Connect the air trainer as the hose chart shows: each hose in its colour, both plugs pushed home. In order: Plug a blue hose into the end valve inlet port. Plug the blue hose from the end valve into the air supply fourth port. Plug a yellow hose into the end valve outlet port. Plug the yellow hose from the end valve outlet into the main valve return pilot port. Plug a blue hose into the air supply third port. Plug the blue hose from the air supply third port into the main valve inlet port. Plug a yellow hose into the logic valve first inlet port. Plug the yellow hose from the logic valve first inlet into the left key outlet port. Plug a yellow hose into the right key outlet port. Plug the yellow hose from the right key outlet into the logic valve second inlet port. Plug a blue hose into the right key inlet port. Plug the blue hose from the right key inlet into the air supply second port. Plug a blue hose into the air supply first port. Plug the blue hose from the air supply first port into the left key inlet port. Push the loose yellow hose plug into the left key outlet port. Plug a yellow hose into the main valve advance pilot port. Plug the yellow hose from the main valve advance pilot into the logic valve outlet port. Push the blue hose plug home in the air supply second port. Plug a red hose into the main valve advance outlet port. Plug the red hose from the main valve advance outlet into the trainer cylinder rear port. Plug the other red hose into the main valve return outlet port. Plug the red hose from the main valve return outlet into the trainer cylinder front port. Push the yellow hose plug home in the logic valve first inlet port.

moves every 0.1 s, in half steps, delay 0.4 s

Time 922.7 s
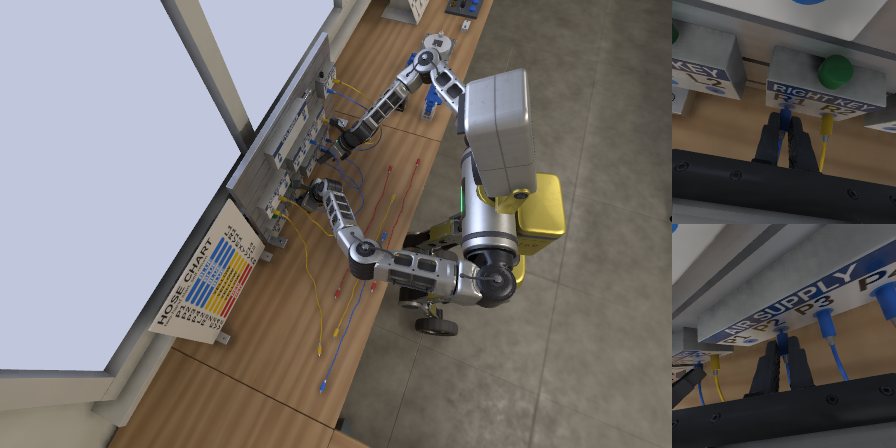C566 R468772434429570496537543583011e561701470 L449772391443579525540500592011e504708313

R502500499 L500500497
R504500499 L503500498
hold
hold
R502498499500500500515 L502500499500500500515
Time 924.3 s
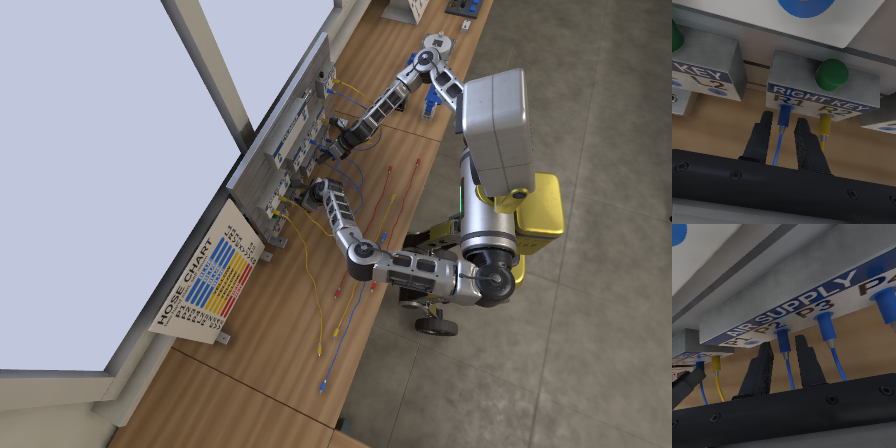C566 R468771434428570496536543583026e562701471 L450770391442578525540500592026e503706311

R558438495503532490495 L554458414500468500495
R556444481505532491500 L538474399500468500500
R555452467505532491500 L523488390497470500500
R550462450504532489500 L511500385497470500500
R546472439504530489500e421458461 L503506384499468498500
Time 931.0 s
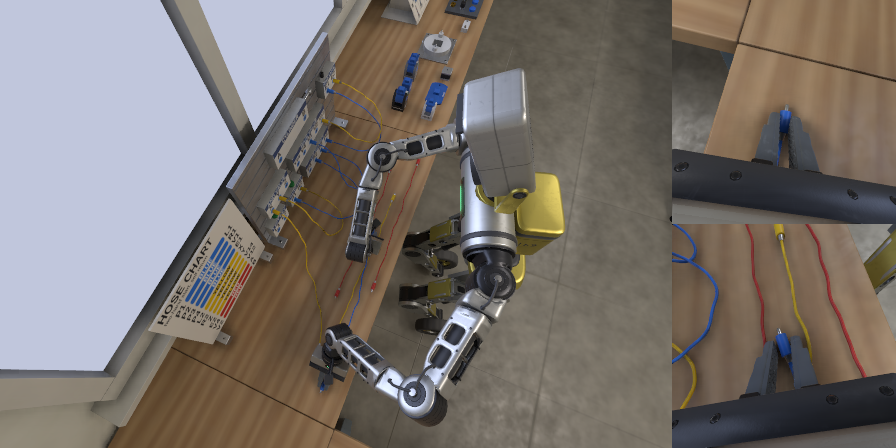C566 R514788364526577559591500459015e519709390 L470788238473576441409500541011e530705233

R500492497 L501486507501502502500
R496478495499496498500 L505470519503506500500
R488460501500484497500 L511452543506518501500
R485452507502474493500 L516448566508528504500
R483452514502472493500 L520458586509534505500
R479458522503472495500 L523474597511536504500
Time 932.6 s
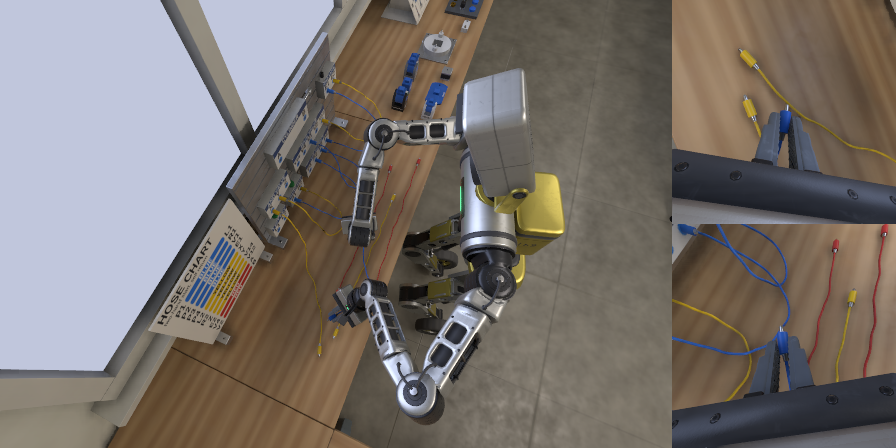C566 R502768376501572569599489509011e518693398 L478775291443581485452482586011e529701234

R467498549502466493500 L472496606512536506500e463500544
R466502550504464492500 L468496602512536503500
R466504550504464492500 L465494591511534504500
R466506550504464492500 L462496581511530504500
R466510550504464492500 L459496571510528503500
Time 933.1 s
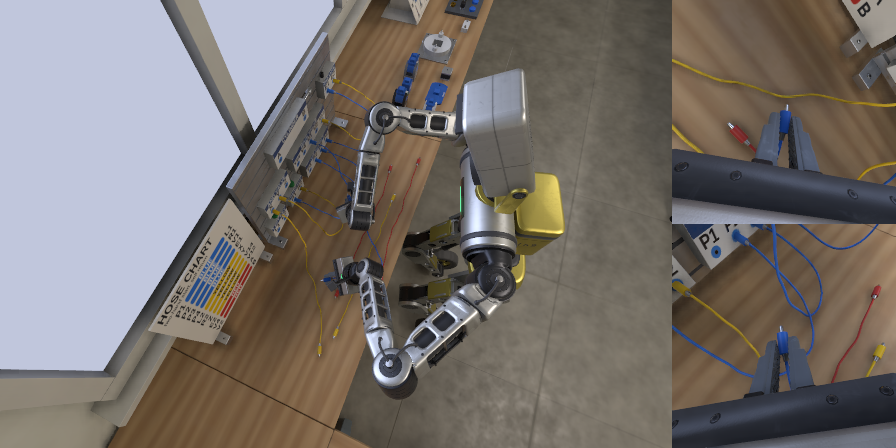C566 R494766389485571569591482538011e519687407 L473774321440578514485472595011e517701246

R467512549503464490500e513508561 L455496563507526502500
R467514549501464492500e517526576 L452496553508524504500
R467516549502462493500e521530575 L453500547507524502500
R467516546504462492500e524532570 L453500540507522502500
R469514542502466493500e529532569 L453496534505520503500
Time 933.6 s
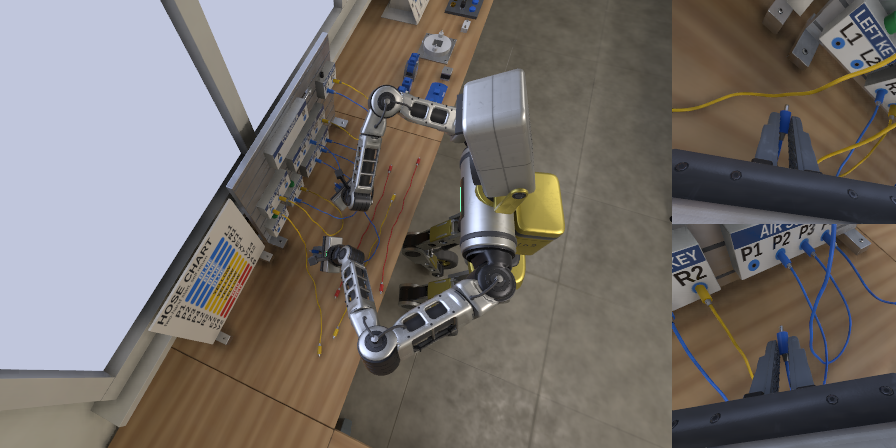C566 R484768403468570563571473565011e522683418 L463773344445574539515463592011e509701258

R478512533502474496500e524518550 L465498523504516502500
R487508523503484498500e513504523 L477498513504510502500
R495504509502492499500e506502511 L488498504
Re501498502
R500500500
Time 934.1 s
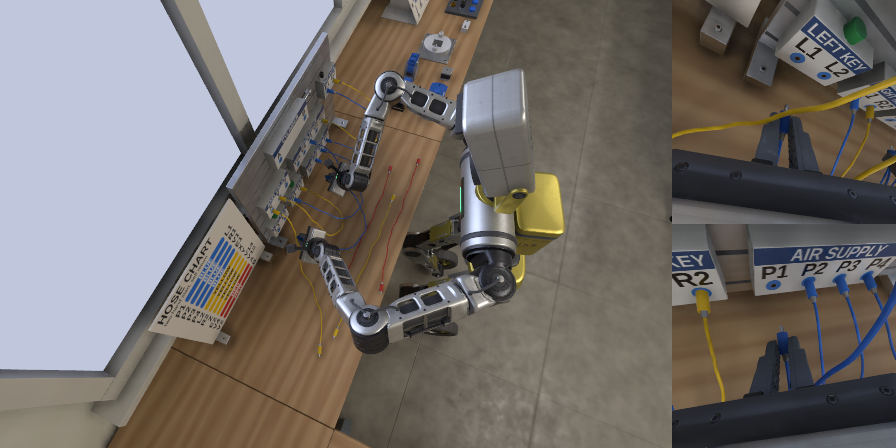C566 R476772415454572552543468584011e528691438 L450772356453570554534459584011e504698269

hold
L499500498
R498500501 L497502500
R488500504 L485504504498502497500
R477500510502500499500 L475506507495502494500e492462552
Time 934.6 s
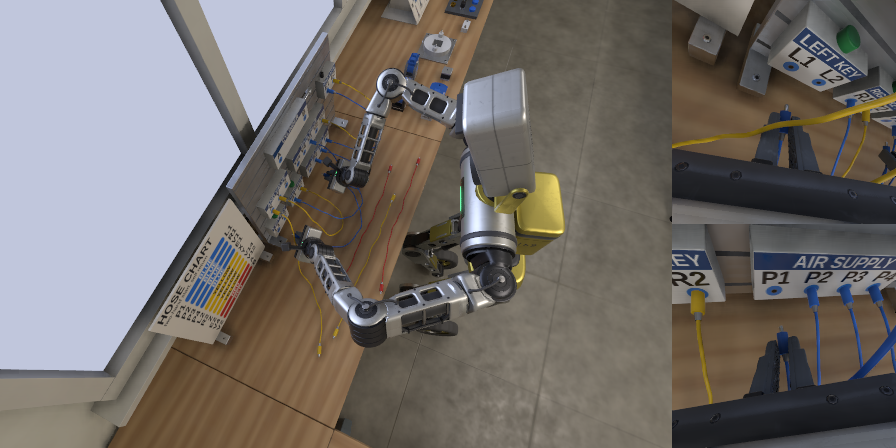C566 R475773417452572550538466586011e529691441 L448772357454569556537458583011e504696272

R471500515 L466500512e493480546
R468500515 L464500516e494516525
R469500512 L468500515e496532508
R475498510 L475500510e498530501
R485498507 L484500505e500518500
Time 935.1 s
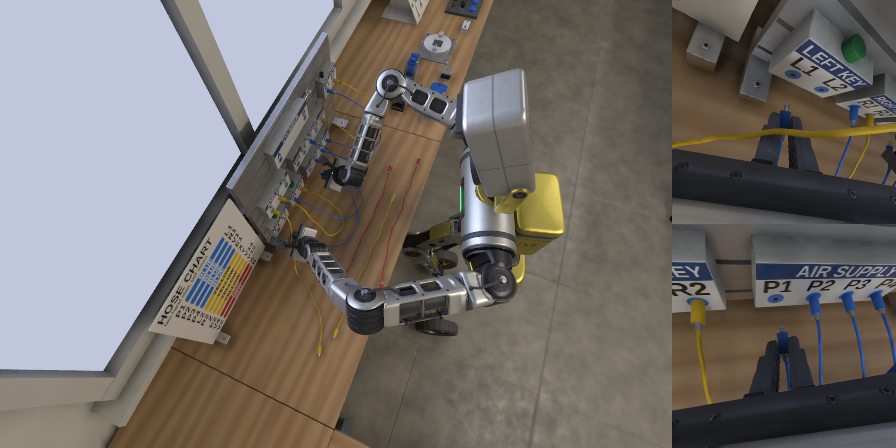C566 R471773419452572550538466586011e529692441 L444773358457571555537458583011e502692278

L494500502e500508500
hold
hold
hold
R498500501 L498500501502502499500
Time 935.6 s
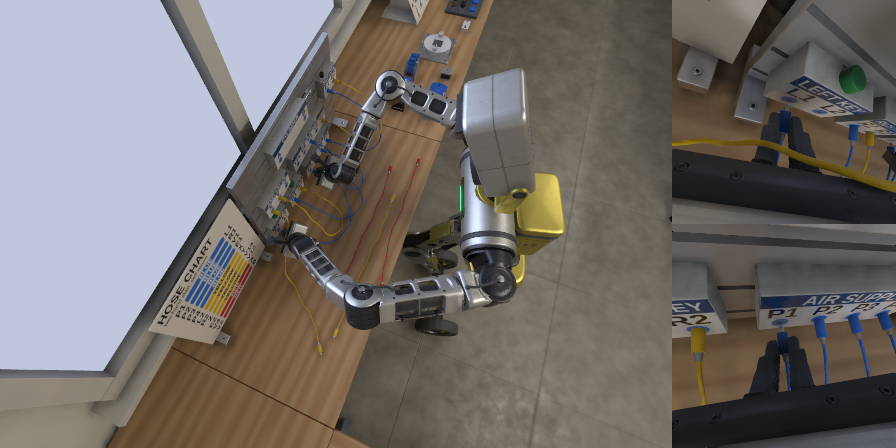C566 R465772421452572550538466586011e529692440 L438773361457572555536458583011e501698282

R495500504 L497500502
R491500505 L492500503
R489500506 L489498506
R486498508 L485498507
R480498510498500501500 L481500508
R474498513 L476500511
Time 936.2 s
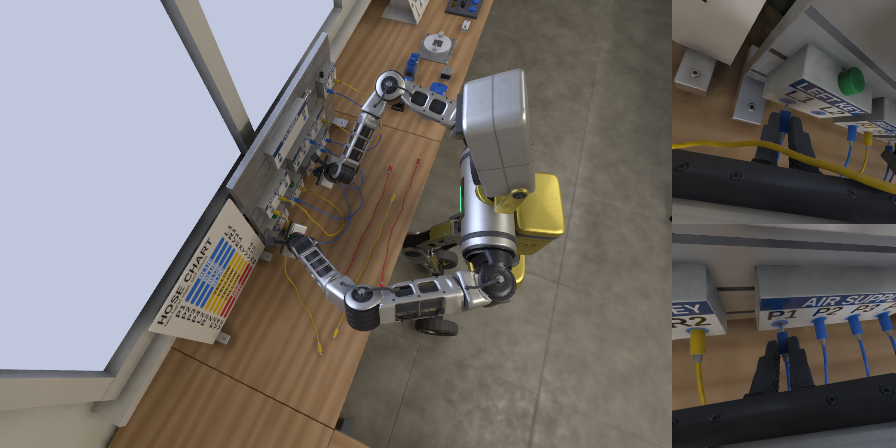C566 R464772422452572550538466586011e529692440 L437773361458571556537457583011e501700281

R471498515 L471500512
R471498515
R482498509
R491500505 L494498502
R501500502 L503500498
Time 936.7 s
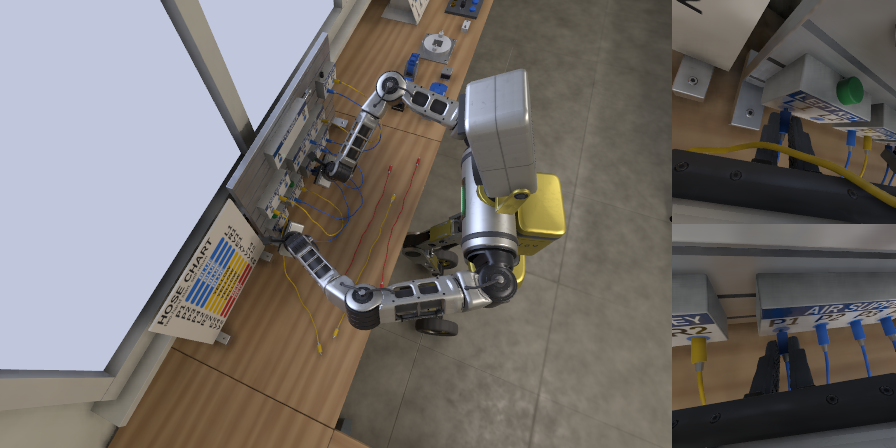C566 R463772422453574549538466586011e529693440 L435772362459572555537458583011e501703283

R503500500 L506500498502498503500
R503500500
hold
hold
R503500500502500499515 L505500496499500498515
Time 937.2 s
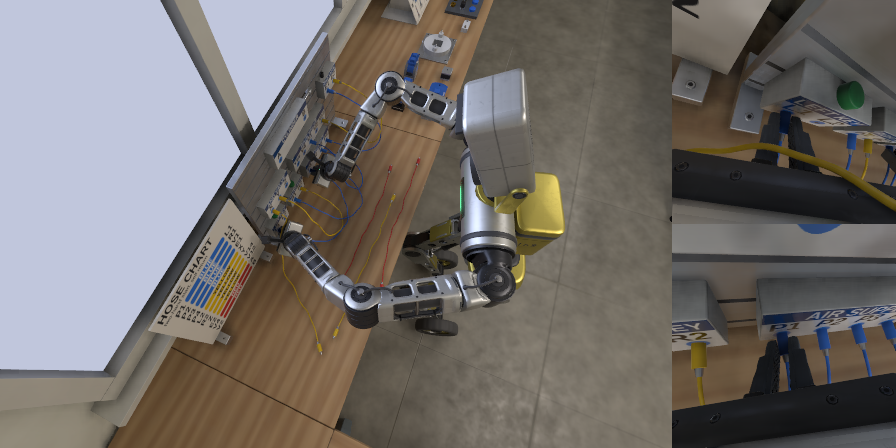C566 R462772423453573549538466586011e529693440 L434773362458572556537458583011e501703283

hold
hold
L500498500
R500498500 L500492497
R503494498 L501478489e503478490
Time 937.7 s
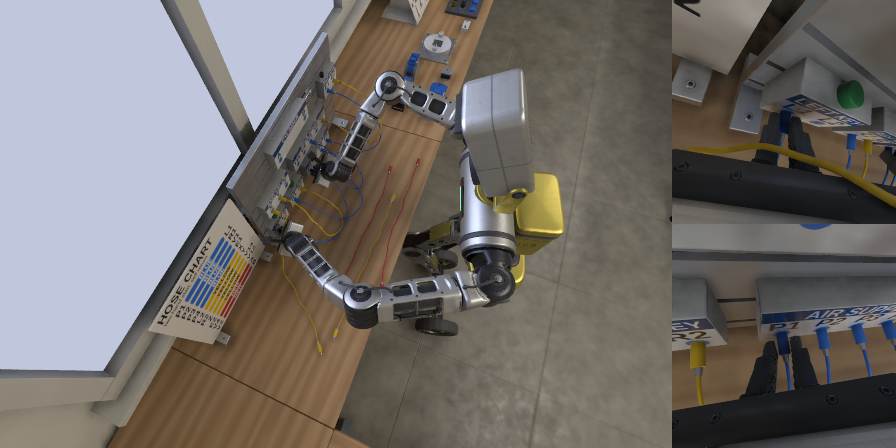C566 R462773423452573549538466586027e529693440 L434773362457571556537457583013e501702283

R507488492 L499466476498494501500e504454486
R511484489 L496460460496480498500e506442485
R515476483498502501500 L491466446493470495500e508452481
R520470480497506502500 L482478438492466493500e507478477
R523466477495508504500 L478490433491464495500e506500472
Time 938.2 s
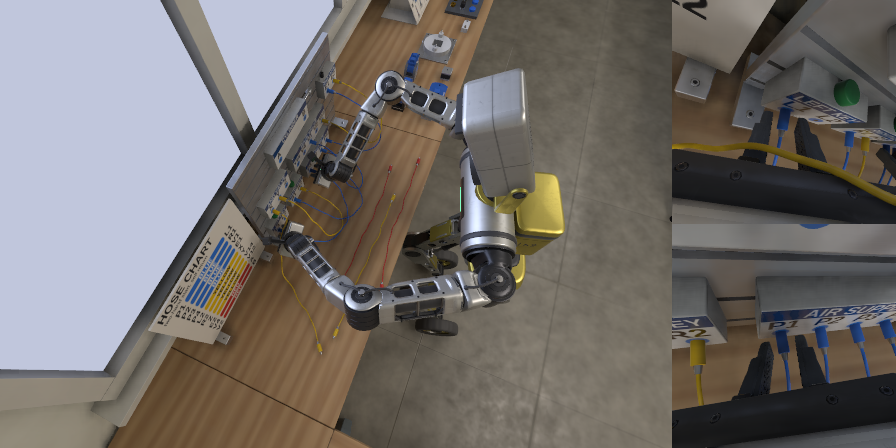C566 R462772422452573550538466586026e529692440 L435770361457571556537457583026e501700281

R521462476495508504500 L480496432491462495500
R523462477495510504500 L486498430492462496497e505496481
R520462477494510505500 L492498428492462496496e506502475
R520462477495510504500 L500502429492462493500
R521460478495510504500 L508504430492464493503
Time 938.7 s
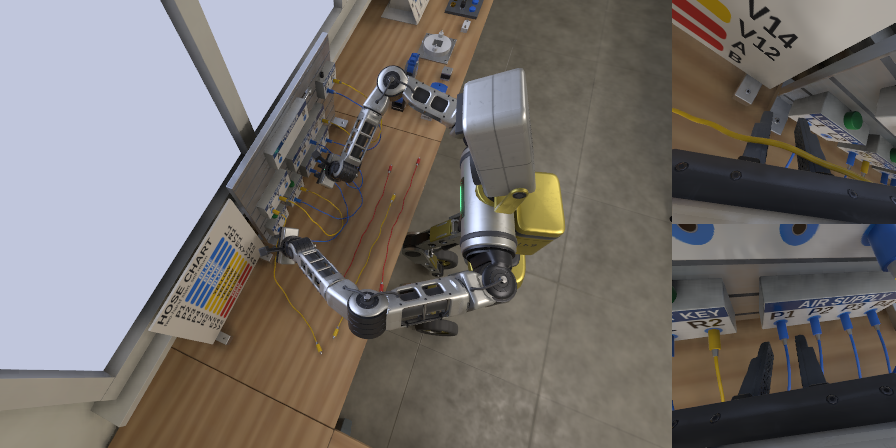C566 R466766418453573550541468586026e530688441 L432763348448575541515461591027e503691275

R524462481494512505500 L517506431491464495500
R526460487494512505500 L524506433491464495500
R528462493495510504500 L529508437491464495500
R530462499495510504500 L532510437492462496500e507510477
R533464507494510505500 L535508437492462496500e507512477
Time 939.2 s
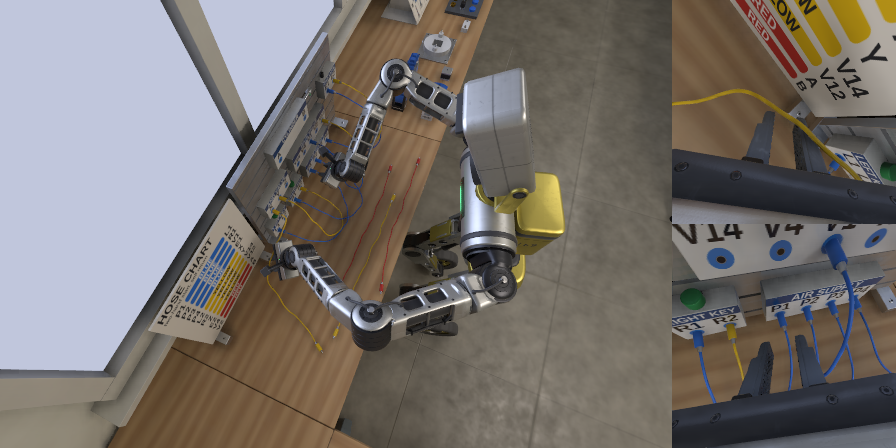C566 R473754411454573550550475583026e531682440 L431763327442581512477470592026e505689269

R533466512494510505500 L536510436491464495500
R533470520494510502500 L536508439491464495500
R533472522495510504500 L536510439491462495500
R534474524494512505500 L536508439491462495500
R535476526494512505500 L536508439491464495500
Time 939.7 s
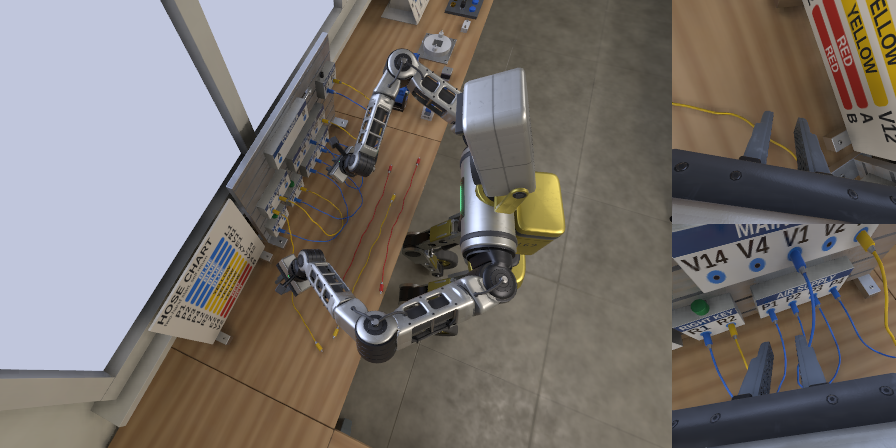C566 R481743410456574550559482579026e535677443 L439765308446583486445478580026e507689264

R535478528495510504500 L539508439492464493500
R535480528495510504500 L539508439492464493500e508520478
R537480527495510504500 L539510439491464495500
R538482526495510504500 L539512439491462495500
R537484527494512505500 L538514442491462495500
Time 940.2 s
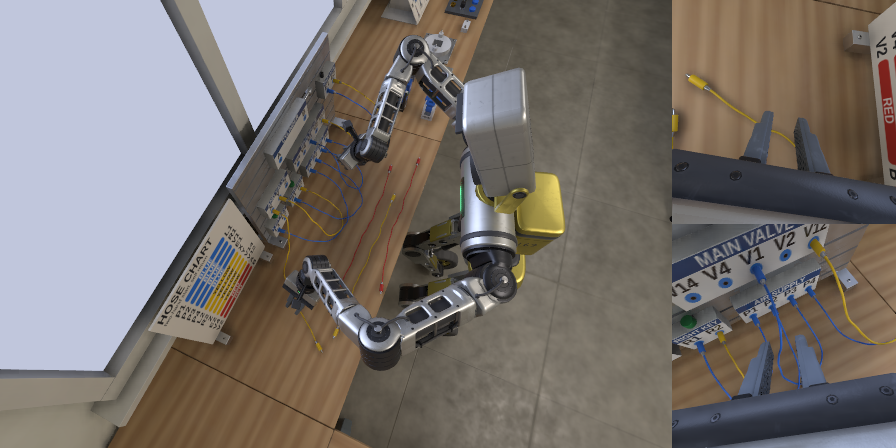C566 R491736416458575550568489573026e543674451 L449767292459583462419487558026e509689260

R537486527495512504500 L536522446491464495500
R534486524495508504500 L534530453491464495500
R529488521495508504500 L528540461492464496500
R521492517 L519540475493470495500
R513498510499504498500 L511532489495480497500
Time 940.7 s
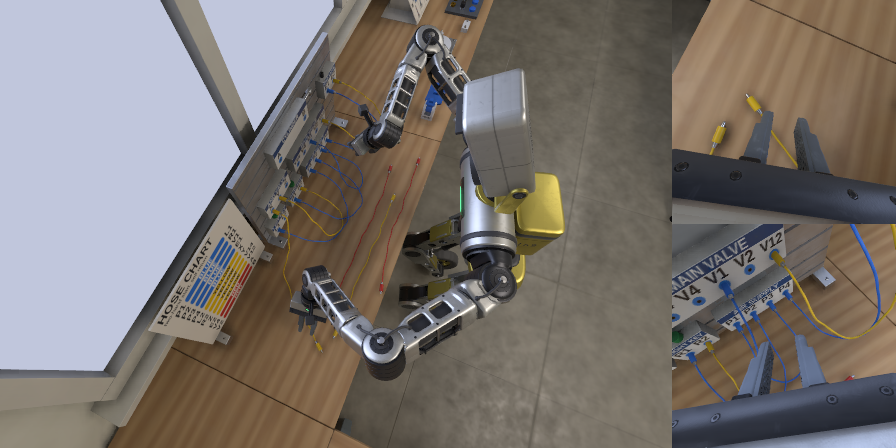C566 R501731424459576550575496566026e553674460 L460770275481581444404495527026e511693256

R507498505 L505518496497490500500
hold
hold
L500500503500500500500
hold
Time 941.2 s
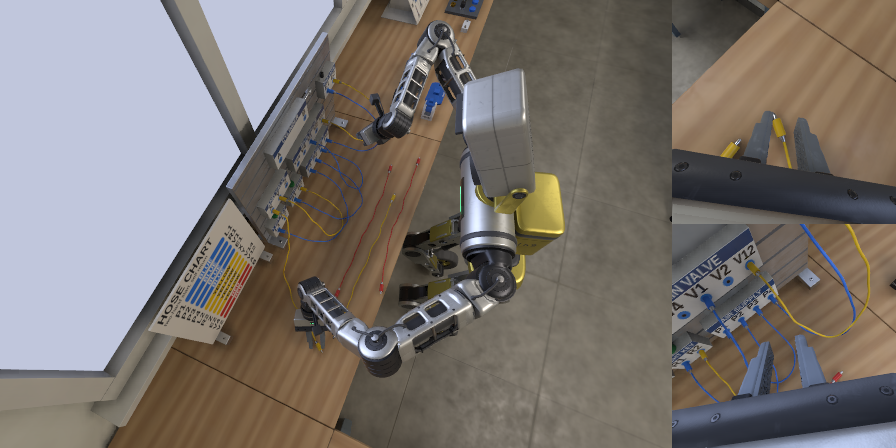C566 R508728429461577550579500562026e561675465 L466780266502577436400500498026e509700258

L498502501500496500500
L496502501500492500500
L494506499500484500500
L496516501500472500500
L501524502500468500500
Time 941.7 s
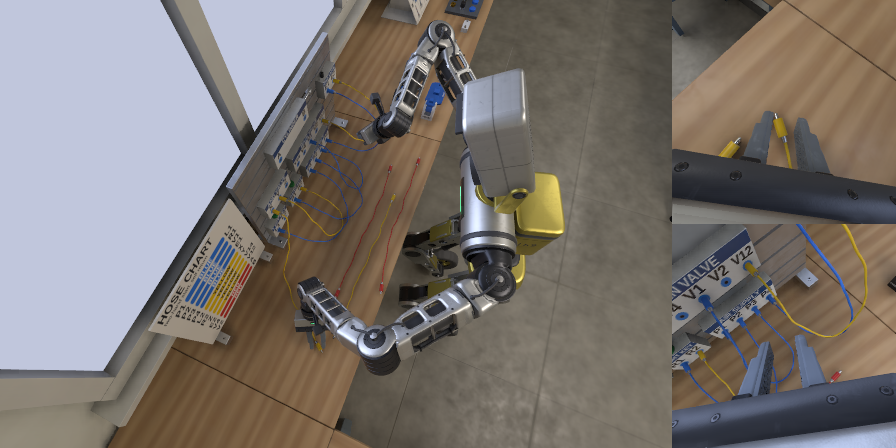C566 R508728429461577550579500561026e561675465 L466780266503577436400500496026e509700258

L504528502500470500500
L503528500500478500500
L500524500500490500500
L500514500
L500504500
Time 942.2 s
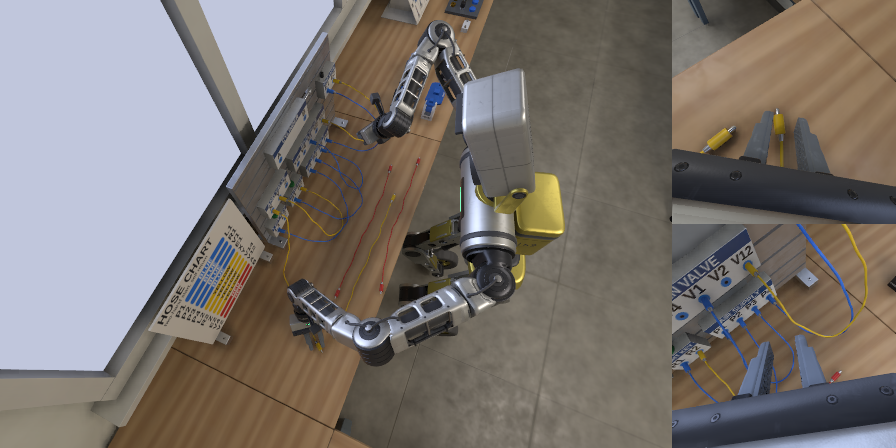C566 R508728429461577550579500561026e561675465 L466784266517577438403500474026e507705263

hold
L500504500500500500474
hold
hold
hold
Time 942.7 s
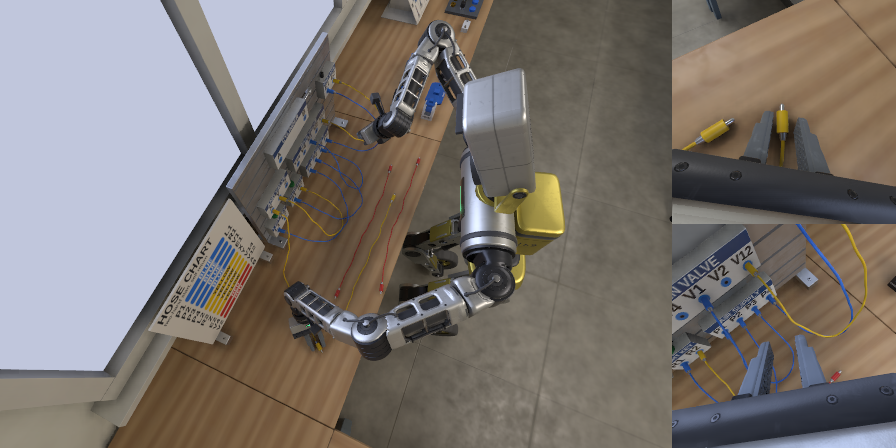C566 R508728429461577550579500561026e561675465 L466788266521577439405500467026e506709266

hold
hold
R507500515 L500488503499506498500
R516500533 L499472508498512497500
R524500553498500501500 L501458517496522495500
R529502563 L504454525493530495500
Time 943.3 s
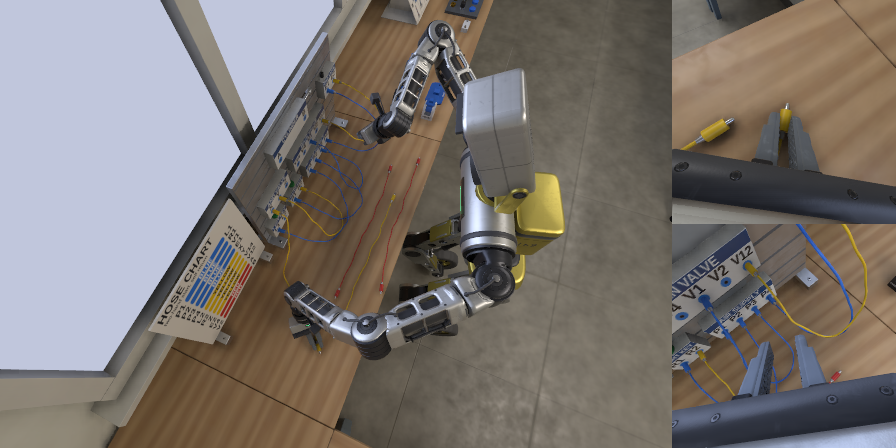C566 R508728429461577550579500561026e561675465 L466788267521576439406500467012e506709266

R526502556 L509456531492534493500
R519500541 L514460534491534492500
R509500521 L515466539491536492500
L518470542491536492500
R500500500 L522474544491536492500
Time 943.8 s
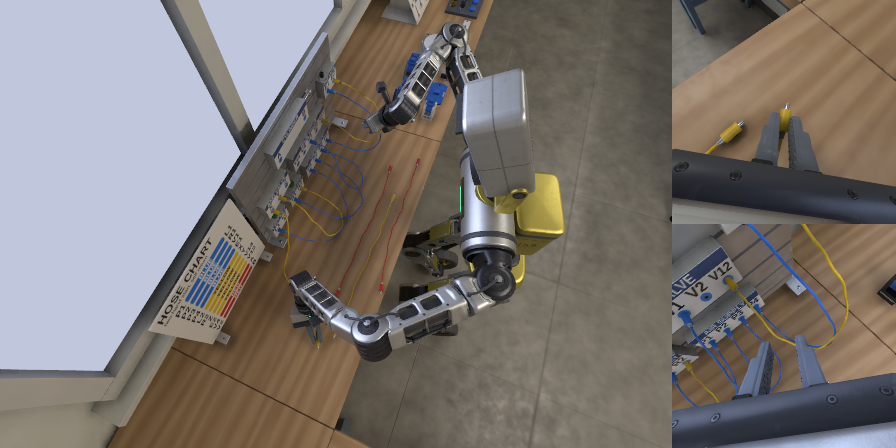C566 R513728441461577550579501562026e574682472 L466779271511573433401502486012e506703265

L523476545491536492500
L523474548491534492500
L522474551491536492500e494476528
L522474551491536492500e493476531
L521474552491536492500e495476532
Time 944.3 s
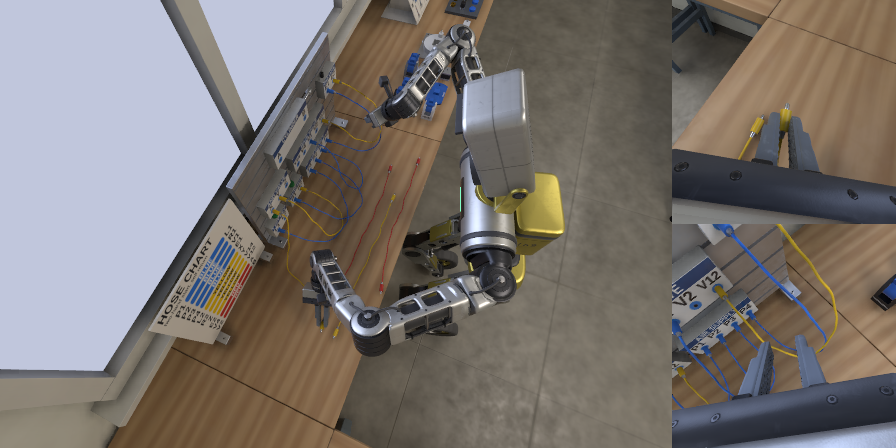C566 R515728445461577550579500561026e581686475 L472771282492567427403510520011e505697268

L519474554493536491500
L520472555491534492500
L519470556492534493500
L520470558494536492500
L519468559491536492500e503460549
